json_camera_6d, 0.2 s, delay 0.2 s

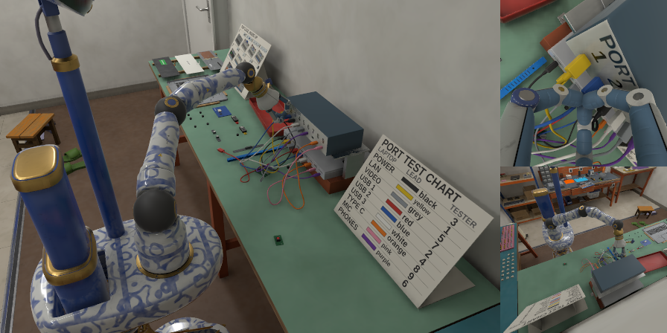R 128 -189 1566, 58 54 61, 64 16 -75, 0, tips 0 -9 133, 5 3 131, -8 6 134. Base. Camera 1722, -3 -82 -57
{"arm": {"position": [0.128, -0.189, 1.566], "rotation": [0.506, -0.824, 0.255, 0.638, 0.159, -0.753], "gripper": 0.000, "thumb": [0.000, -0.009, 0.133], "index": [0.005, 0.003, 0.131], "middle": [-0.008, 0.006, 0.134]}, "base": [0.000, 0.000, 0.000]}

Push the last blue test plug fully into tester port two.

{"arm": {"position": [0.126, -0.189, 1.567], "rotation": [0.506, -0.824, 0.256, 0.639, 0.159, -0.753], "gripper": 0.013, "thumb": [0.000, -0.016, 0.132], "index": [0.012, 0.007, 0.133], "middle": [-0.013, 0.007, 0.133]}, "base": [0.000, 0.000, 0.000]}
